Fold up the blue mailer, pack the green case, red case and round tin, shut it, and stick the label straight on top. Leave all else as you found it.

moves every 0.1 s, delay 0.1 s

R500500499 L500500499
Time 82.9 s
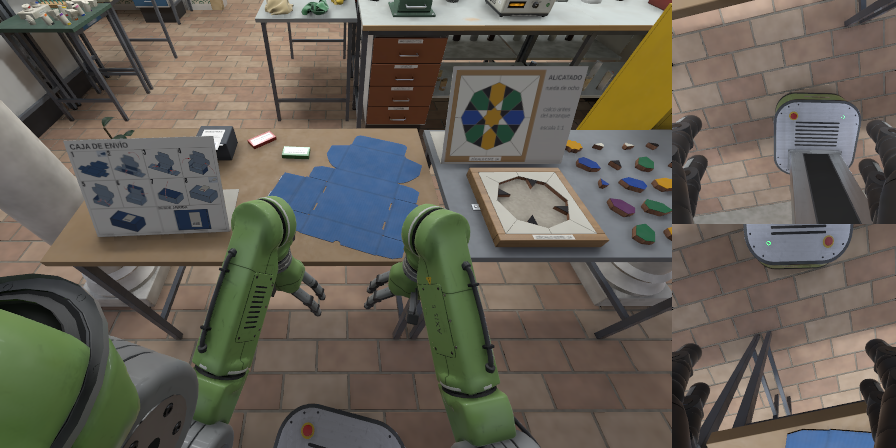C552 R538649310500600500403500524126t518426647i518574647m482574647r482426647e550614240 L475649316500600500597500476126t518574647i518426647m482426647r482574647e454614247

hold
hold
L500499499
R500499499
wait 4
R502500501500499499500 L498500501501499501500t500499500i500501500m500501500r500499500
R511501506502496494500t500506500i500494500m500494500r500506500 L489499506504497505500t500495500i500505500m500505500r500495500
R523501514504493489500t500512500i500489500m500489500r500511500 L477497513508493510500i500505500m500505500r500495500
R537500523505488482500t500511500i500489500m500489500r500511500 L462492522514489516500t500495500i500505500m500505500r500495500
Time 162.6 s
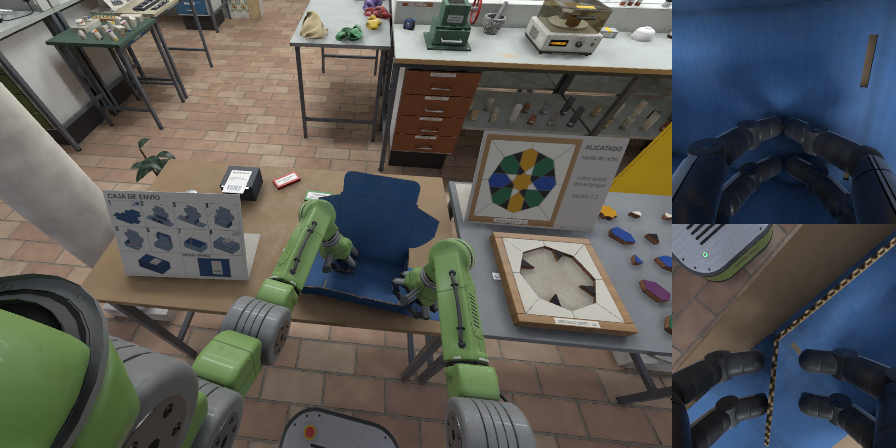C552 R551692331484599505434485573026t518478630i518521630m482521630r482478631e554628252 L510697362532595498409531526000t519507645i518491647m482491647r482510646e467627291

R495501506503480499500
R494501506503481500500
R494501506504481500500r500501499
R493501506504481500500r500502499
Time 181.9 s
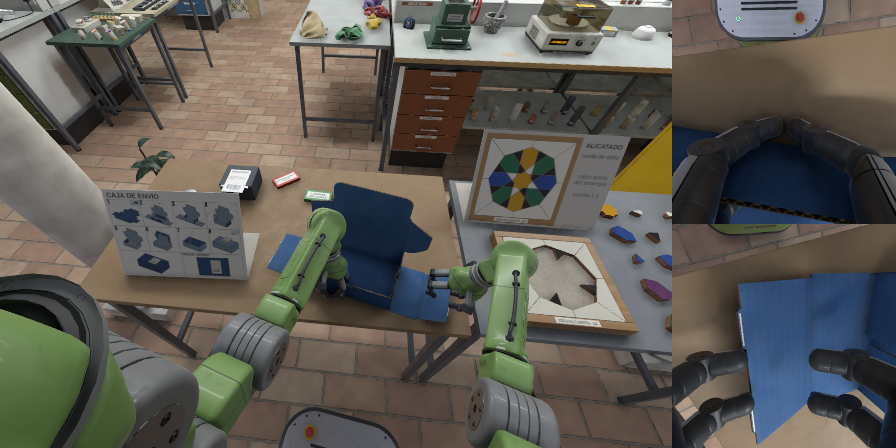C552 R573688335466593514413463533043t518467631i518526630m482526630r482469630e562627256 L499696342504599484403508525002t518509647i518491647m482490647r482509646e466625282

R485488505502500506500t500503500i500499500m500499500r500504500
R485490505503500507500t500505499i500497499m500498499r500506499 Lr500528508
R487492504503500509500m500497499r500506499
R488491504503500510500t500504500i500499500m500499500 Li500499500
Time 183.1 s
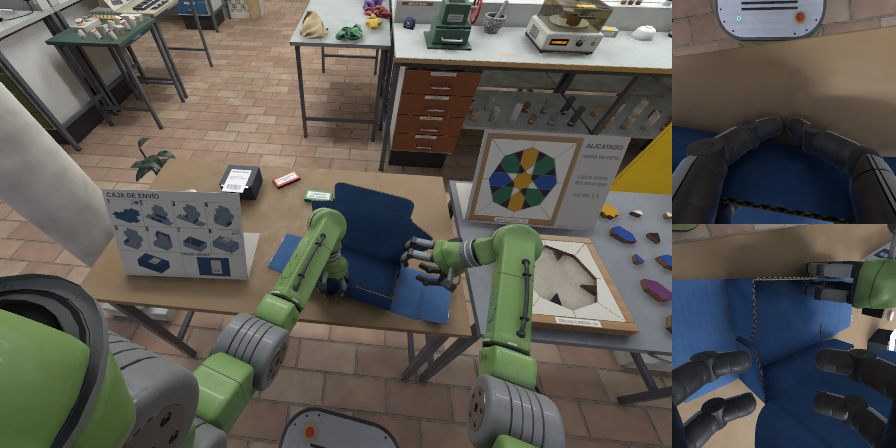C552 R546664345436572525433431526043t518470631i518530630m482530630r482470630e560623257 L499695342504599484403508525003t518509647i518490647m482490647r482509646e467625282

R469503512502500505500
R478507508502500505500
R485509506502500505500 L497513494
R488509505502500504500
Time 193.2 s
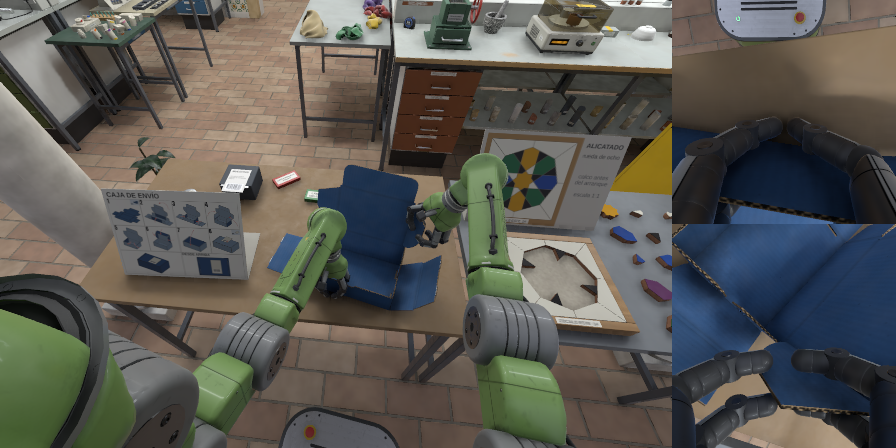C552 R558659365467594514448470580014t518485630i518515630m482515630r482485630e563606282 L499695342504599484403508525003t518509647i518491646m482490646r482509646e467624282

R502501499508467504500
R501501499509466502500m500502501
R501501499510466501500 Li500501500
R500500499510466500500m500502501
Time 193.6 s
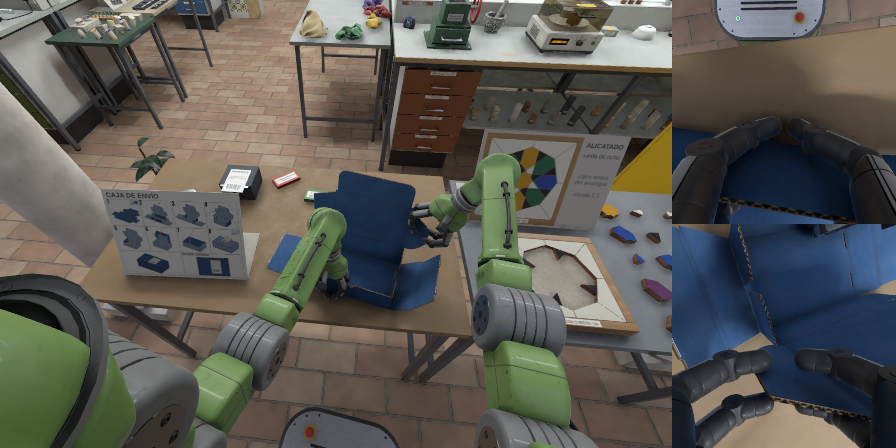C552 R559659364458590507419459543015t518484631i518516631m482515631r482484631e566605286 L499695342504599484403508524003t518509647i518490647m482490646r482510646e467624282

R499500498509467499500
R498499498510467497500 Lr500525508
R496499497510468496500m500501500 Lr500525507
R495499498510469494500
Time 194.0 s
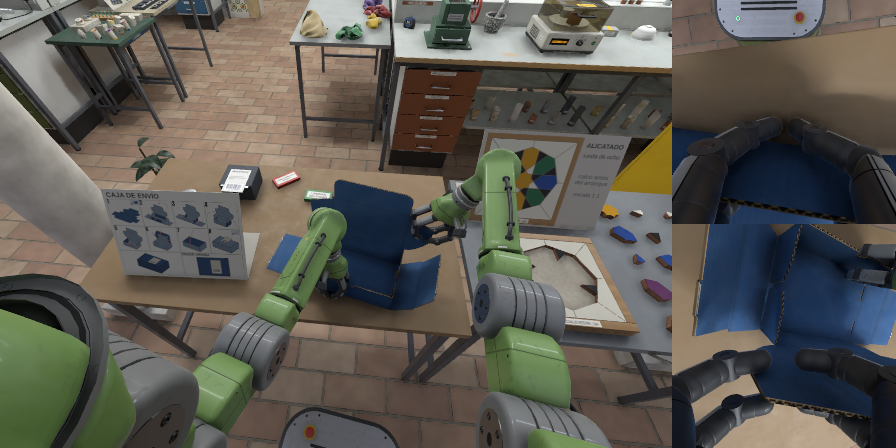C552 R559659363458591499409458494016t518484631i518516631m482516631r482484631e566605289 L499695342504599484403508524003t518509647i518491647m482490646r482510646e467624282

R493498498510469493500 Li500500499
R492498499509469492500
R492498500508469491500
R493498502506471491500m500500499 Lr500524507
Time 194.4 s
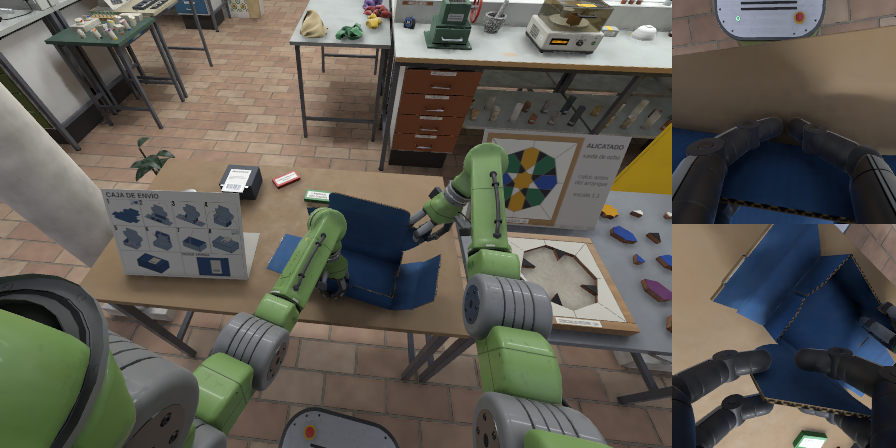C552 R557659362469595495419471449016t518484631i518516631m482517631r482484631e562606290 L499695342504599484403508524002t518509647i518491646m482490646r482509646e467624282

R493499502504475492500
R494499503502482494500
R496500502500489497500t500499500 Li500500501
R498500501500495499500
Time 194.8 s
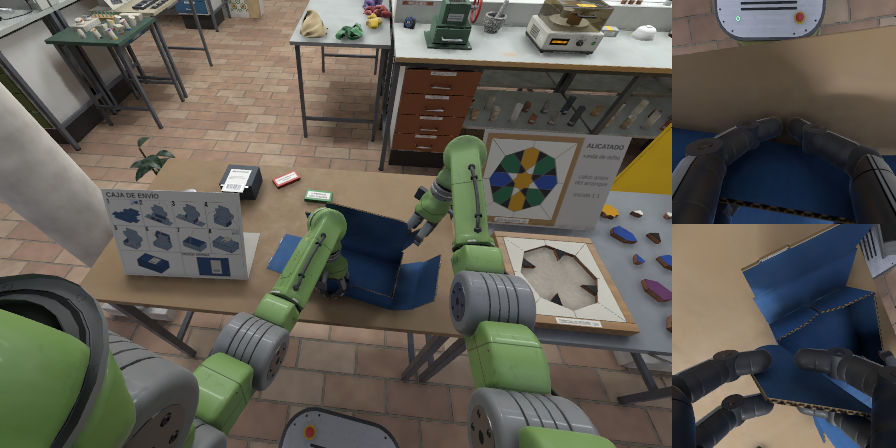C552 R556658363481598492437481424015t518484631i518516631m482516630r482484631e558605293 L499695342504599484403508524003t518509647i518491646m482490646r482509646e467624281

R500500501500500500500
R503501501498513503500 Lr500524508
R506502500496525507500m500500501
R507502500495532509500
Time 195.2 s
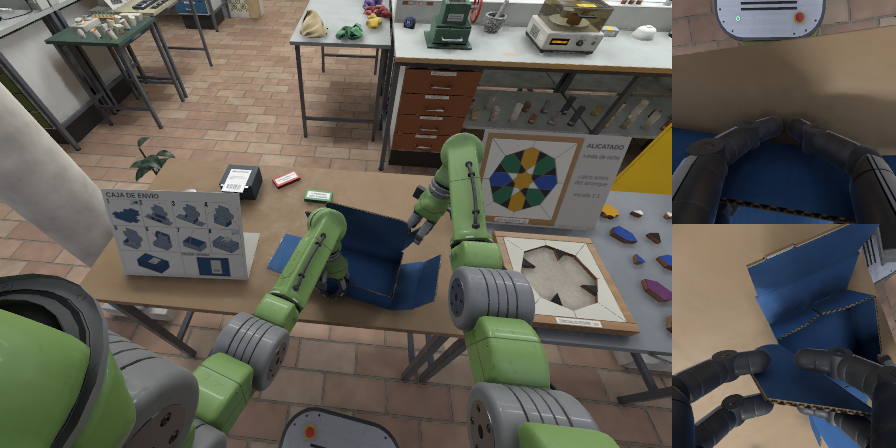C552 R556658363477597491431478431016t518483631i518516631m482516630r482484631e561605293 L499695342504599484403508524003t518509647i518491647m482490646r482509646e467624281

R507502499495534508500
R507501499495534507500
R506502498495534507500t500501500
R504500498496533506500
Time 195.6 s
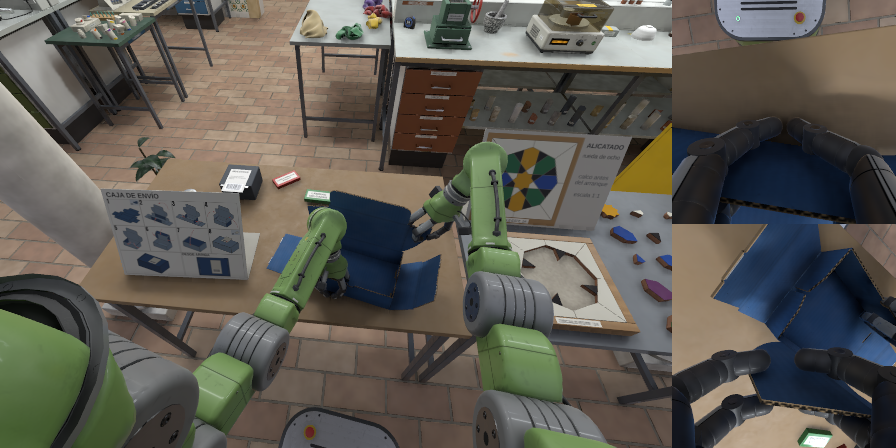C552 R559659363464593499410465474016t518483631i518516631m482516631r482484631e565606288 L499695342504599484403508524003t518509647i518491647m482490646r482509646e467624282

R503497498496530505500 Li500500499
R502487498497520503500
R502477498498510501500
R503468498
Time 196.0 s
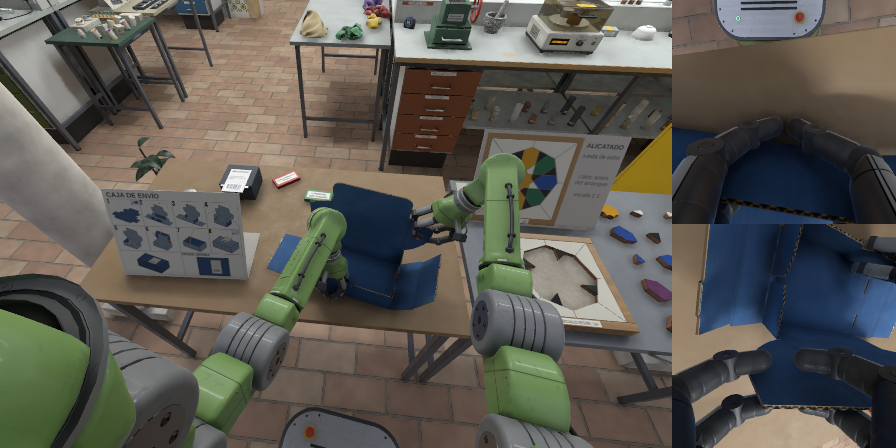C552 R560655362460591509409459509015t518484631i518516631m482516631r482484631e565606283 L499695342504599484403508524002t518509647i518491646m482490646r482509646e467624282

R504466498
R503478499
R500492500 Li500499501
hold
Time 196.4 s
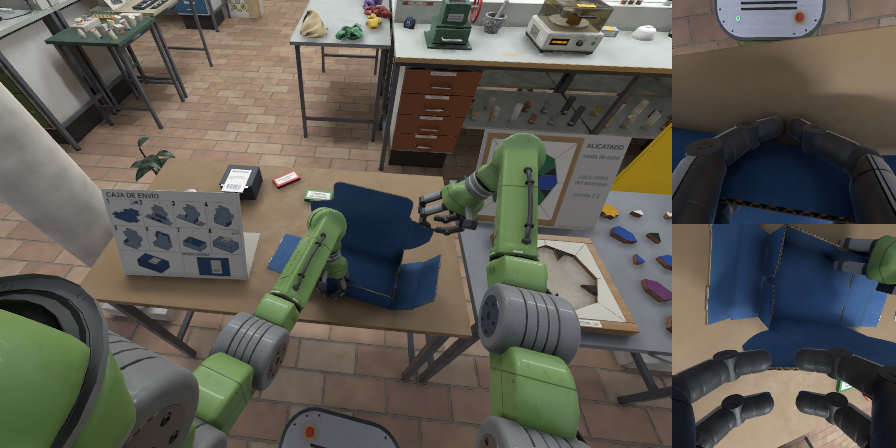C552 R562644361460591510409459510015t518484631i518516631m482516631r482484631e566601283 L499695342504599484403508524002t518509647i518491646m482490646r482509646e467624282

hold
R512510491500504504500t500497500i500503500m500502500r500497500 Lr500525507
R526521480500508509500t500492500i500509500m500508500r500492500
R537530472500511512500t500487501i500514500m500513500r500487500 Li500501500
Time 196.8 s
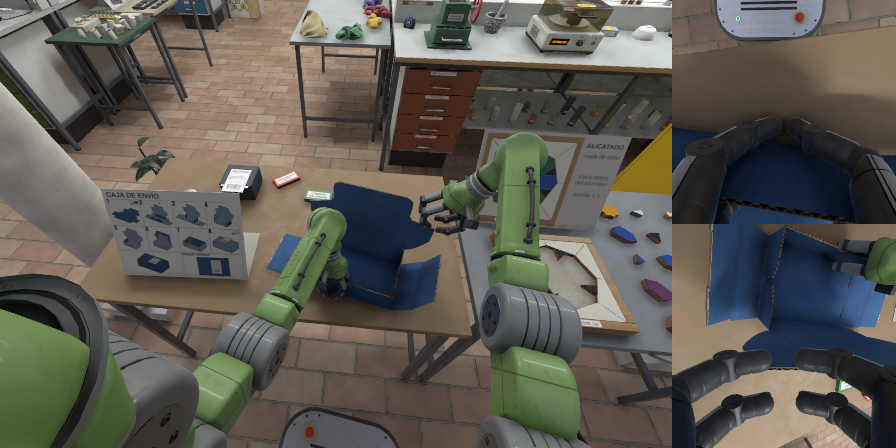C552 R565647359457590511411456514018t518483631i518517631m482517631r482483631e569604278 L499695342504599483403508524003t518509647i518490647m482490646r482509646e467624281

R539533469501512513500t500489501r500489500
R534537465501510513500
R525540463502507513500t500498500
R514545464502503511500
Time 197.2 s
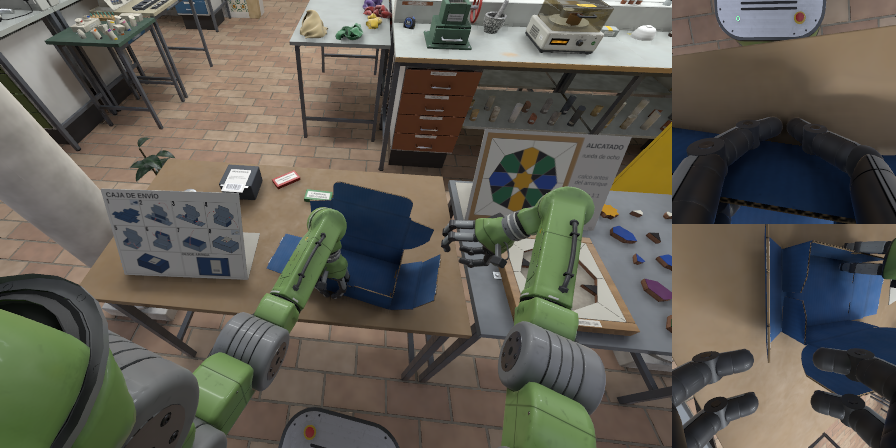C552 R579661345443580520424440525043t518470632i518530631m482529631r482471631e574613266 L499695342504599484403508524002t518509647i518491647m482490646r482510646e467624282

R505548469503501509500t500500499
R498547480502500505500
R493544490
R485532501499500498500
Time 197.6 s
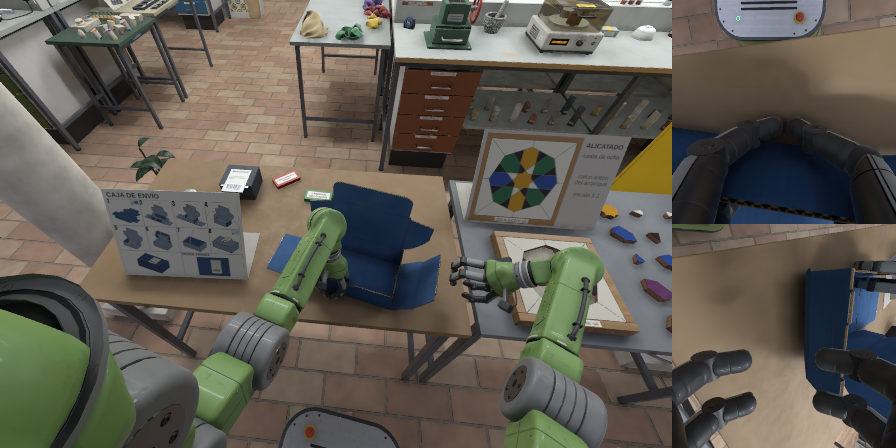C552 R581680334435572524432430524044t518470631i518530631m482529631r482470631e575623260 L499695342504599484403508524002t518509647i518491647m482490646r482510646e467624282

R477520506499500496500 Li500500499
R479506507499500497500 Lr500524507
R484497505499500498500
R481490508499501496500 Lr500523507
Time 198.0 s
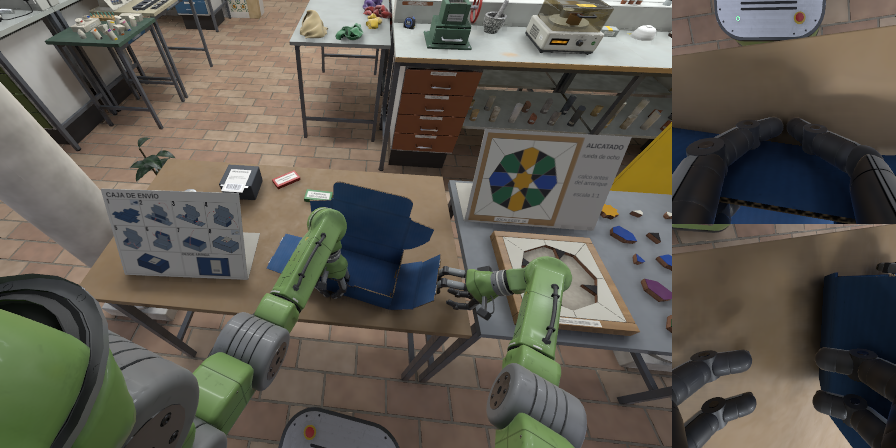C552 R574688336437574523430433525044t518470631i518530631m482530631r482470631e571625260 L499695342504599484403508524002t518509647i518491646m482490646r482509646e467624282

R472488510497500492500 Lr500523508
R465486512496500488500 Li500499501
R462486513495500485500
R462490513495500485500
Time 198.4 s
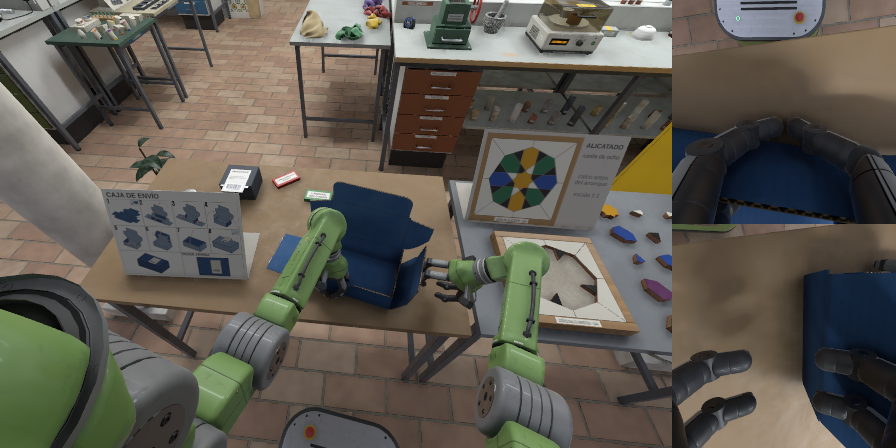C552 R562682340448583519422444528044t518470631i518530631m482530631r482470631e562623259 L499695342504599484403508524003t518509647i518491646m482490646r482509646e467624282

R464494513496500488500
R465497512497500493500
R466498512
R474505509500500500500i500501500m500501500
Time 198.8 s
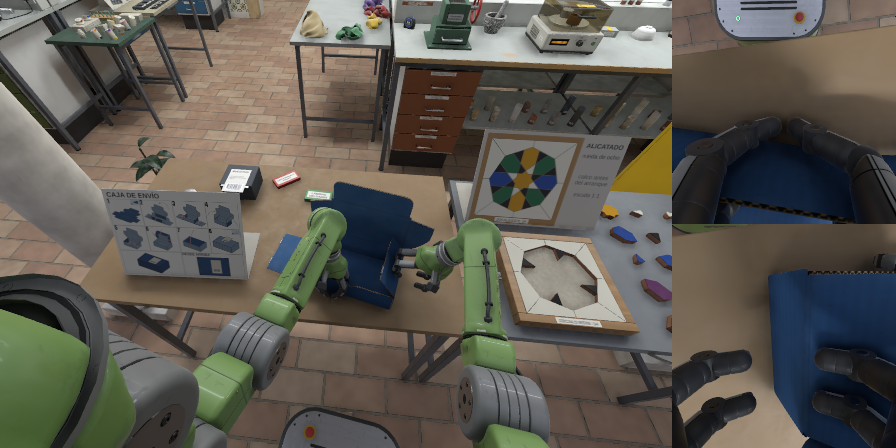C552 R548680346461591514414458531042t518470631i518528630m482528630r482470631e557622262 L499695342504599484403508524003t518509647i518490647m482490646r482509646e467624282

R484513505m500503501 Li500501500r500524507
R492512502
R497506501i500502501m500504501
Ri500502501
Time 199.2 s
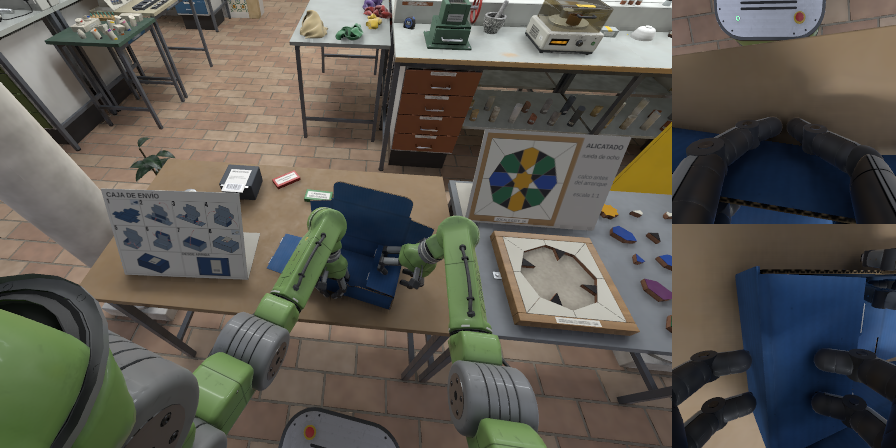C552 R542683348460591515415458531043t518470631i518529630m482529630r482470631e556623263 L499695342504599484403508524003t518509647i518491647m482490646r482509646e467624282

Lr500525507
R500502500m500501501
R499506500499500496500m500499500
R498510501497500491500i500502502
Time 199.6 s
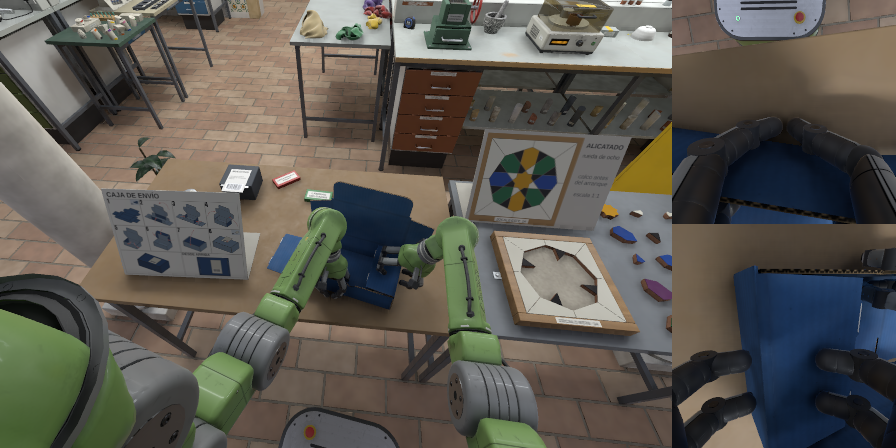C552 R542684348462591514414459531044t518470631i518530630m482531631r482470631e555623263 L499695342504599484403508524002t518509647i518491647m482490646r482509646e467624282

R498513501495500488500i500501502
R498513501495500487500m500499500
R499509500497500491500
Rm500499501
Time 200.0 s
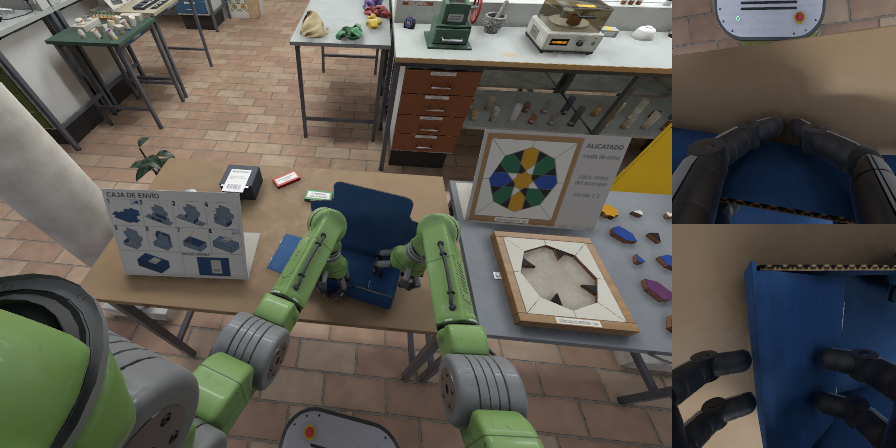C552 R542688348476597509409474533046t518470631i518532632m482531630r482470631e553622266 L499695342504599484403508524002t518509647i518491647m482490646r482509646e467624282

R500501500i500499500
Lr500526508
Ri500499499
Ri500499499
R500502501500500499500 Lr500526507
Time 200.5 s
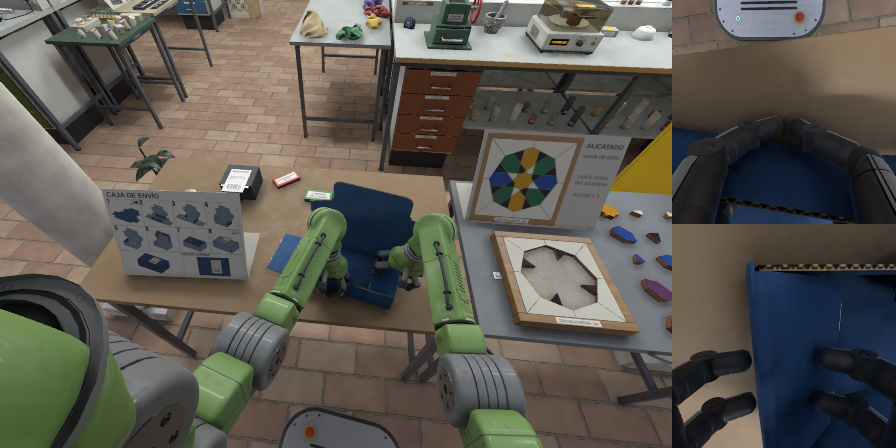C552 R542688348477597509409475533045t518470631i518531631m482530631r482470631e553622266 L499695342504599484403508524002t518509647i518491647m482490646r482509646e467624282

R500508501498500494500
R499514501496500489500m500499500
R498516500495500487500 Li500499499r500526507
R499515500496500489500
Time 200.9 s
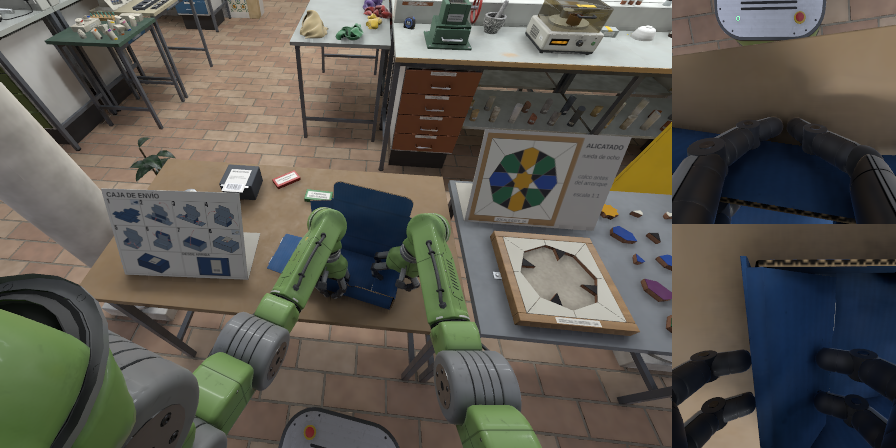C552 R542691348485599506407484533044t518470631i518530631m482530631r482470631e551622268 L499695342504599484403508524002t518509647i518491647m482490646r482509646e467624282

R500509500498500493500 Li500499500
R500504500 Lr500527507
hold
hold
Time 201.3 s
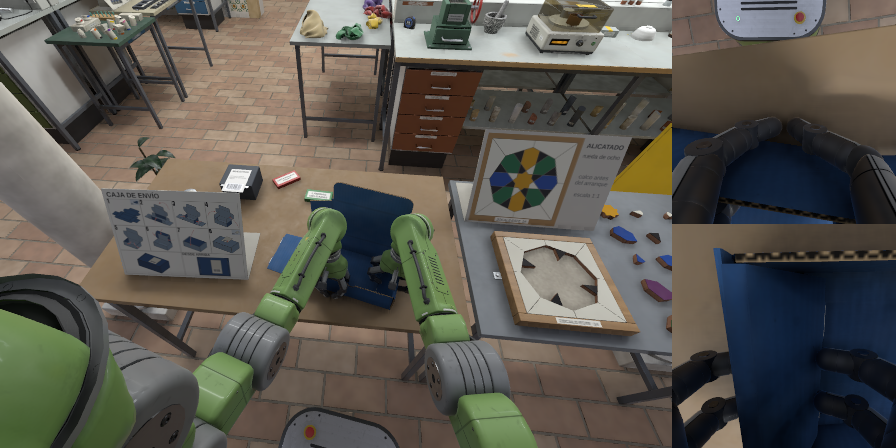C552 R542695348495600502406495534044t518470631i518530631m482530631r482470631e549622270 L499695342504599484403508525003t518509647i518490646m482490646r482509646e467624282

R501500500500500501500t500503500i500497500r500503500
R502500499500500502500t500506500i500495500r500505500
R504501499501500502500i500499500m500499500r500505500
R504501499501500502500i500500499r500505500 Li500501500
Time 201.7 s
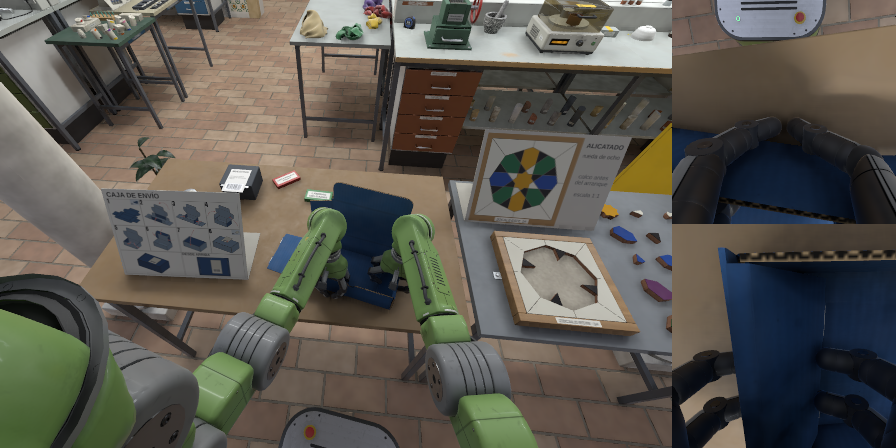C552 R543695347494600502406493534040t518474631i518530631m482530631r482473631e550623270 L499695342504599483403508525003t518509647i518490646m482490646r482509646e467624282

R503501499501500502500t500502500r500505500
R503500499501500502500m500500499r500505500
R503500499501500503500t500502500r500505500
R503500499m500501500r500505500
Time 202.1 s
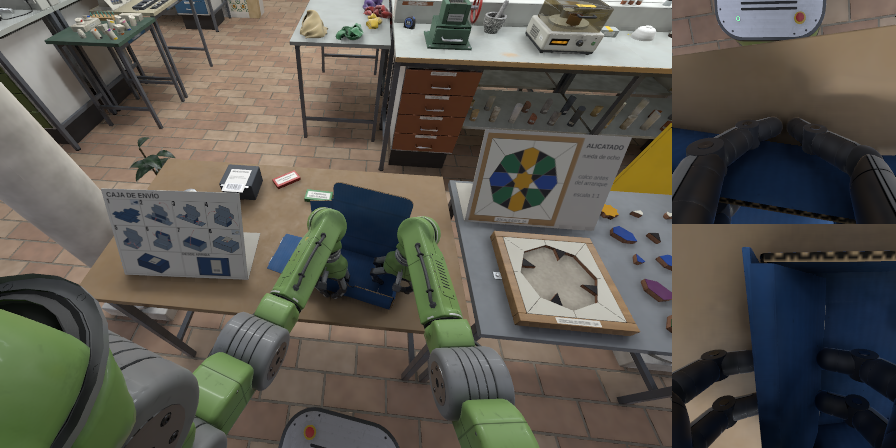C552 R544695347490599504406490534039t518477631i518531631m482531631r482479631e551623268 L499695342504599483403508525003t518509647i518491646m482490646r482509646e467624282

R503500499500500502500t500502500i500499500r500505500 Lr500526508
R502499500500500502500i500500499r500505500
R502499500501500503500i500499500r500505500
R502498500t500501500i500499500r500501500
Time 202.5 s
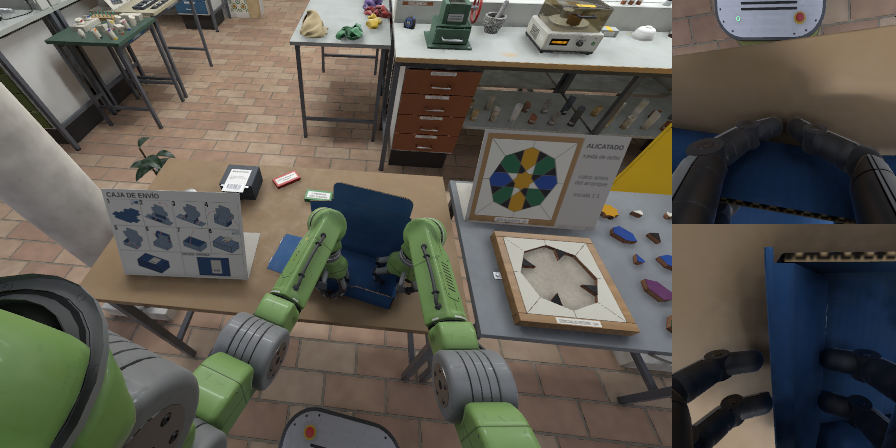C552 R545695347487599505407486534038t518479631i518533631m482533631r482484631e552623267 L499695342504599484403508525002t518509647i518491646m482490646r482509646e467624282

R502498499501500502500t500501500i500499500
R501497500501500502500t500501500
R501498500501500503500t500501500
R501498500t500499499i500494499m500494499r500505498
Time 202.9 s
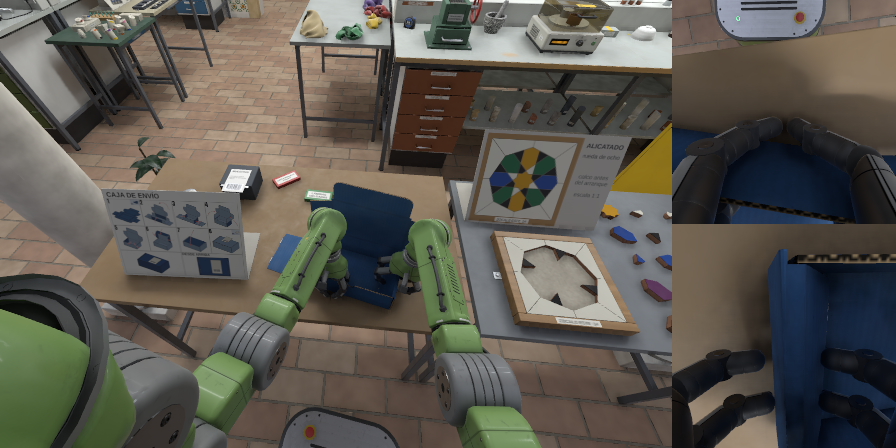C552 R545694347484598506407483533038t518480631i518533631m482534631r482485631e553624266 L499695342504599484403508524002t518509647i518491646m482490646r482509646e467624282

Rt500506496i500483494m500483494r500515492
Rt500512492i500474488m500473488r500522485
Rt500513492i500475487m500474487r500523483
R499499500t500507496i500482491m500481491r500521484 Lr500525508
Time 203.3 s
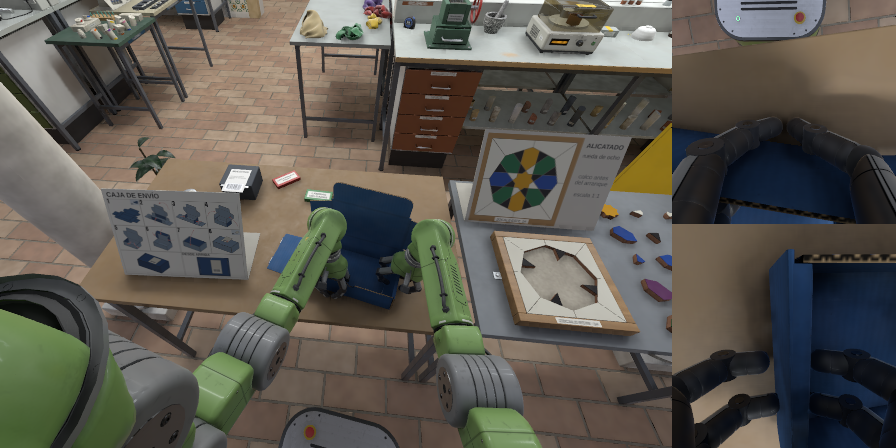C552 R545694347483598507408481534018t518488625i518523628m482523628r482489629e553624266 L499695342504599484403508524002t518509647i518491646m482490646r482509646e467624282

Rt500504499 Li500500501
Ri500485493m500485493
R499499500500500501500i500488495m500488495r500521484
R498497501501500502500t500504499i500488494m500487494r500522485
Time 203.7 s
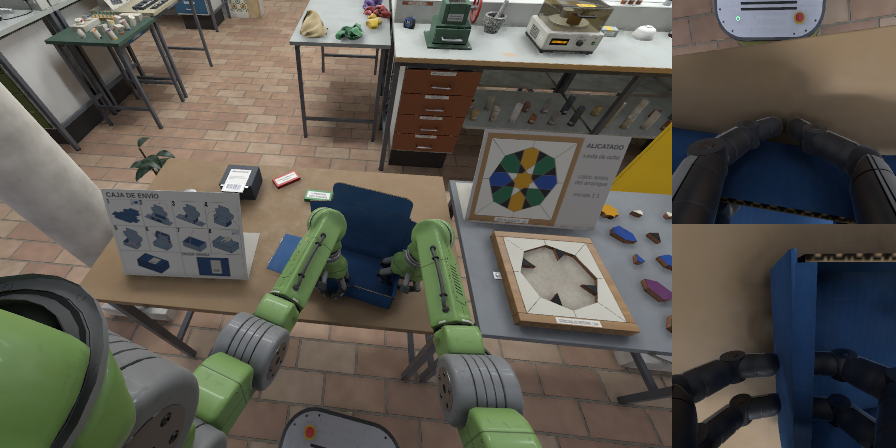C552 R546694346483598506408482534007t518491624i518514625m482514625r482492628e553624266 L499695342504599484403508524003t518509647i518491647m482490646r482509646e467624282

R498496501501499502500t500509498i500485493m500484492r500526484 Li500500499
R498496501501499503500
R497496501502499503500t500508496i500484491m500484490r500526482 Lr500525507
Rt500508495i500483489m500483489
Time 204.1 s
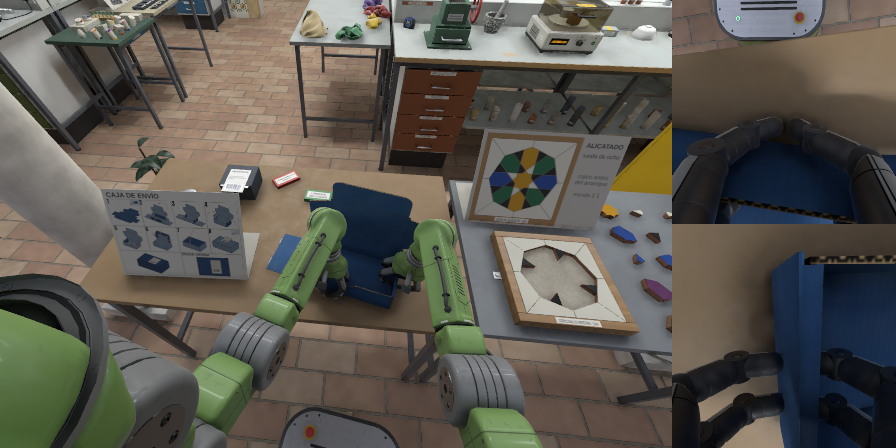C552 R546694346480598507408479534006t518493626i518515627m482515628r482493630e553624266 L499695342504599484403508524002t518509647i518491647m482490646r482509646e467624282

Rm500482488
hold
hold
R496498501500500500500t500504498i500490495m500490495r500514492 Lr500524507
R496499501499500498500t500501500i500499500m500499500r500501500 Li500499500
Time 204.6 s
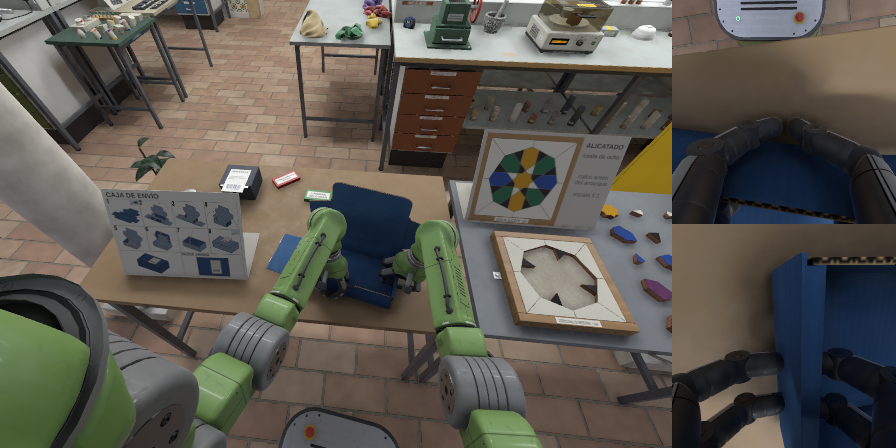C552 R546694346481598507408480534006t518493626i518515628m482515628r482493630e553624266 L499695342504599484403508524002t518509647i518491646m482490646r482510646e467624282

R497499501499499497500t500499500i500501500m500501500r500499500
R497496501500499498500t500499500i500502500m500502500r500499500
R497487501500500498500t500498499i500502499m500502499r500498499
R498476501t500498499i500503500m500503500r500498499
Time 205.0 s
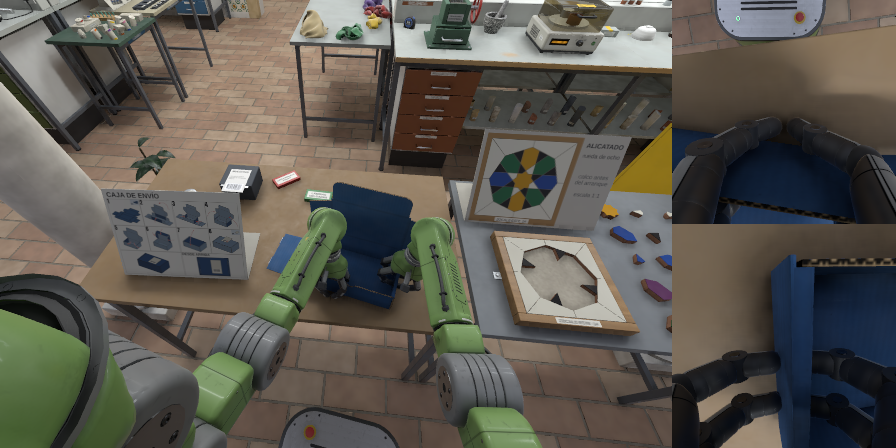C552 R545691346485599506407483533010t518490627i518516628m482517628r482490631e552623266 L499695342504599484403508524003t518509647i518490646m482490646r482509646e467624282

R498468500501500503500t500489501i500508501m500508501r500488499
R497467501502500507500t500487503i500507502m500507502r500485499
R492471503505500510500i500504502m500504502r500489500
R486478505506501511500t500496502i500500502m500500501r500496500 Lr500524508
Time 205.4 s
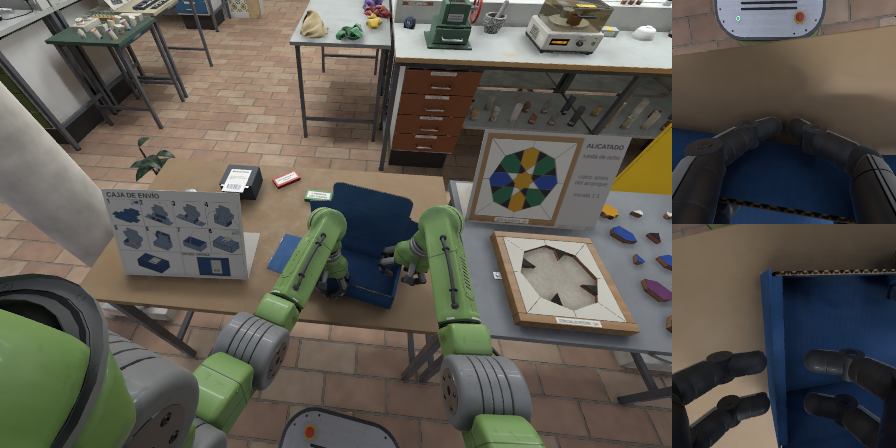C552 R544678347477597511409475533029t518478629i518523629m482524630r482477630e553619264 L499695342504599484403508525003t518509647i518490646m482490646r482509646e467624282

R483493506504501507500t500500501 Li500501501
R485507506502500503500r500501500
R491513504 Li500501500
R497512501 Lr500524507
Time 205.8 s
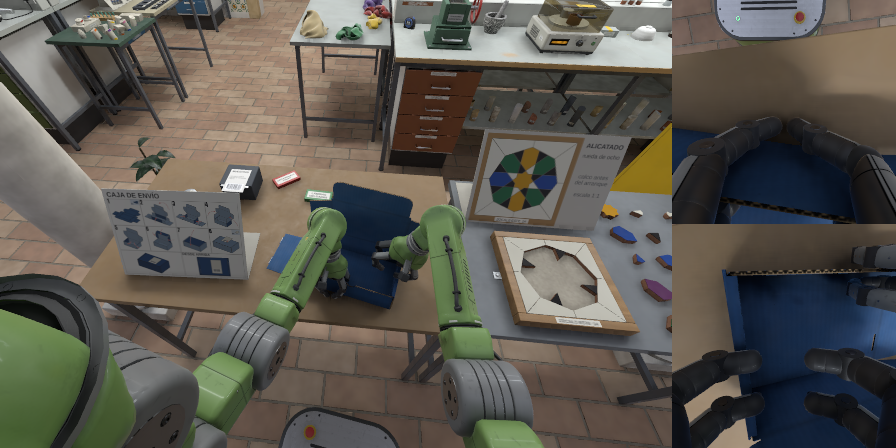C552 R538679349471594515411467532029t518478630i518522631m482523630r482477630e553620264 L499695342504599484403508524003t518509647i518491647m482490646r482509646e467624282

R499510500
R500509500
R499509500t500498503r500500501
Lr500524507
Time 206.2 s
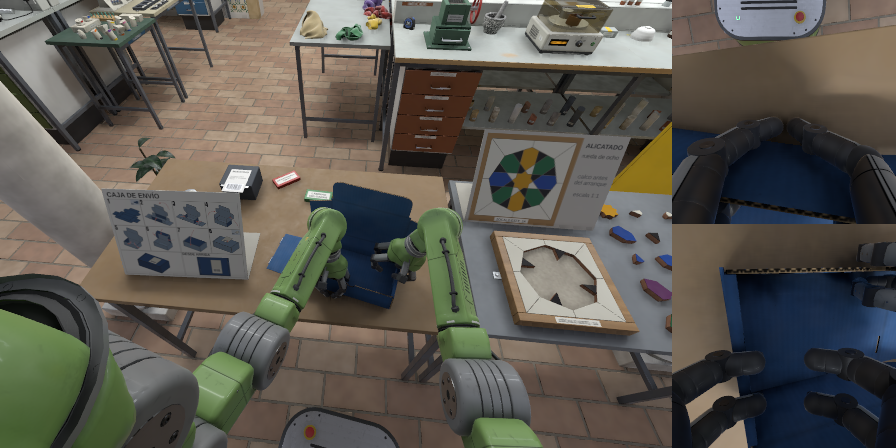C551 R538680350471595515411468532026t518480628i518522631m482523630r482479629e553621264 L499695342504599484403508524002t518509647i518491647m482490646r482510646e467624283

Rt500496505
hold
R501507499t500491505i500503500m500503501r500495502
R516501494502501502500t500485505i500508500m500507501r500489502
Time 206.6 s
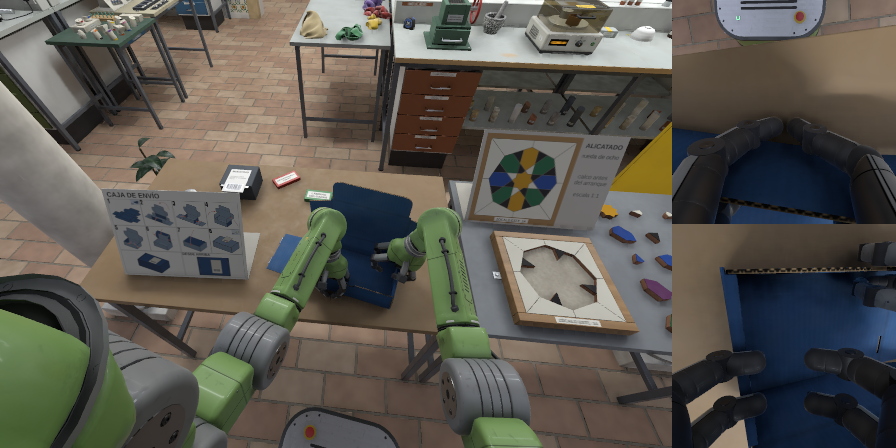C552 R538680350471595515411468532027t518480629i518523631m482523630r482478630e553621264 L499695342504599484403508524002t518509647i518491647m482490646r482509646e467624282

R533493488505502504500t500483505r500488501e510508478
R546485484508503505500t500484503m500505500e513508472
R551478484508505506500t500499499r500499499e513503475
R545481492505511510500t500505498
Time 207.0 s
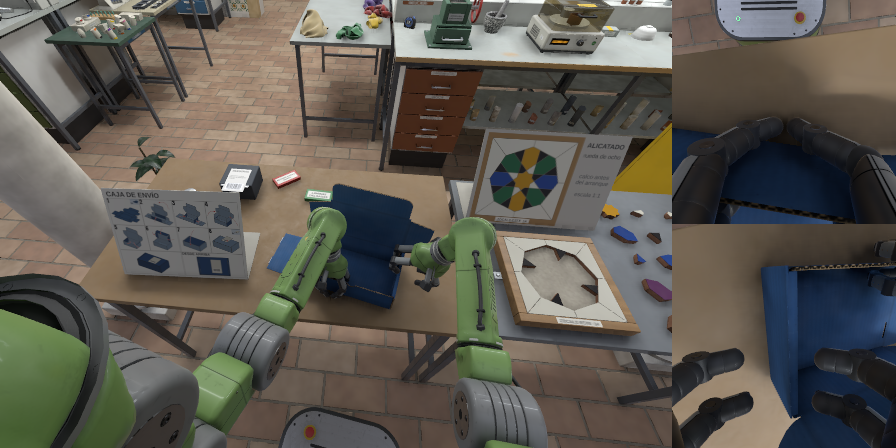C552 R555674344466591525415460533051t519463633i518530631m482530631r482468631e557623254 L499695342504599484403508524002t518509647i518491647m482490646r482509646e467624282

R535486503502518514500t500507498
R525489512499525517500
R520491517497529519500r500501500
R518492519496530520500 Li500499500
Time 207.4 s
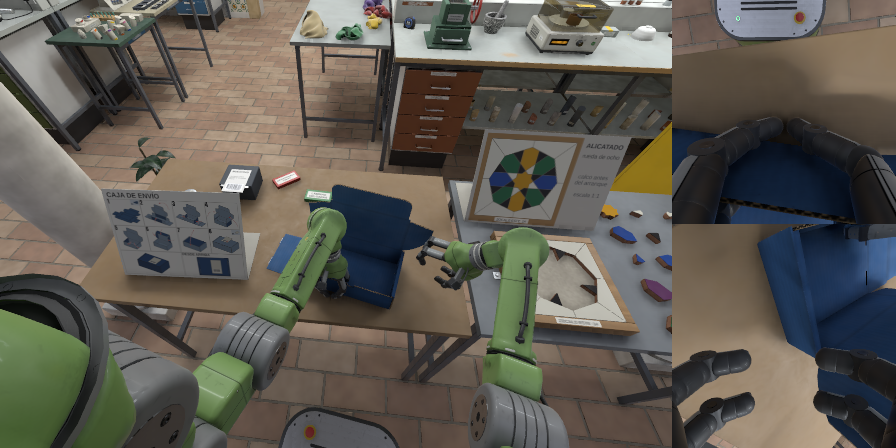C552 R567669347456582538442442557044t518470631i518530631m482530631r482469631e562622254 L499695342504599484403508524002t518509647i518491647m482490646r482509646e467624282

R518493519496530520500
R517492520496530520500
R516493522495529521500
R514494526494527523500
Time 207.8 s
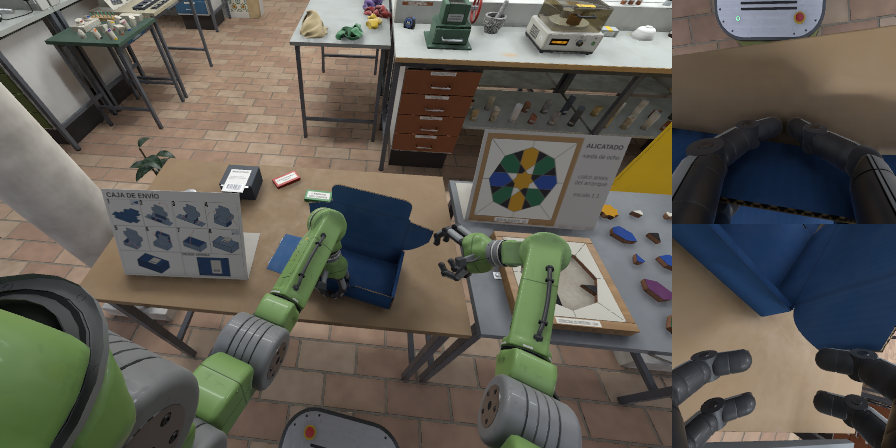C552 R574665355453572551484436575044t518470631i518530631m482530631r482470631e565621255 L499695342504599484403508524003t518509647i518490647m482490646r482509646e467624282

R513495531492525525500
R512496535491523526500
R509496537491522526500
R497495537491520524500
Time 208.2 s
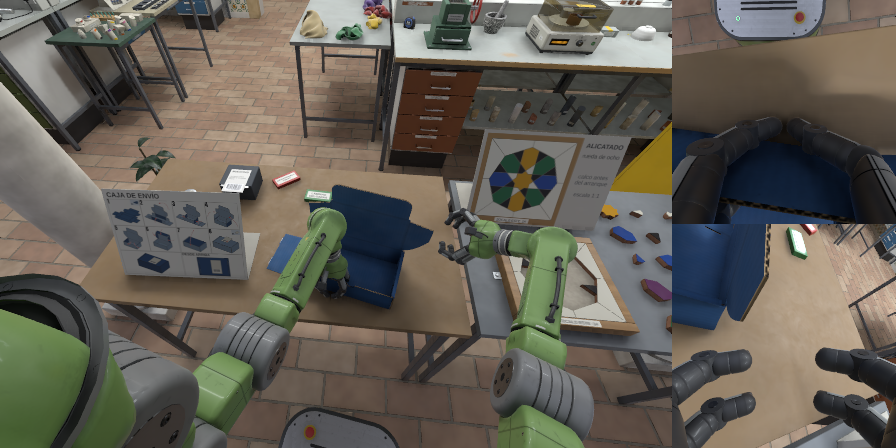C552 R580663370448559562540452578044t518470631i518530631m482530631r482470631e573617266 L499695342504599484403508524003t518509647i518490647m482490646r482509646e467624282

R484494537492516521500 Lr500524508
R472493535494511515500
R467493529495508510500
R476495517497504505500 Li500500499r500523507
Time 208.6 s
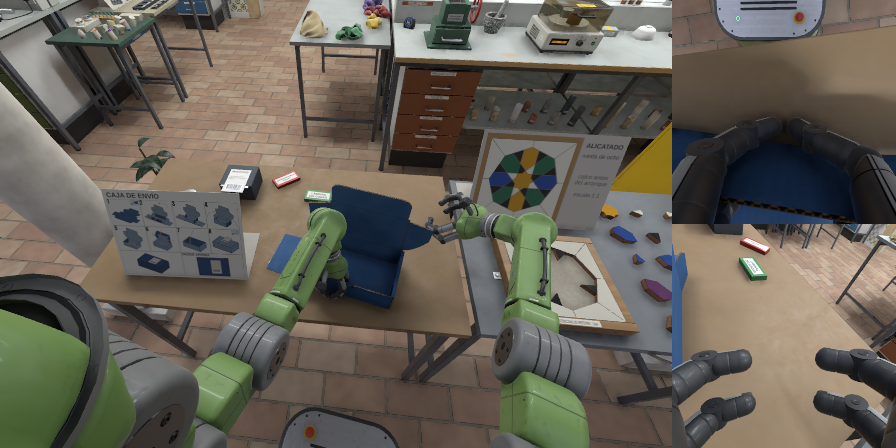C552 R571660385446552566563473573044t518470631i518530631m482530631r482470631e572613275 L499695342504599484403508524003t518509647i518490647m482490646r482509646e467624282

R489499506
hold
hold
R501500486500498502500 Li500500501
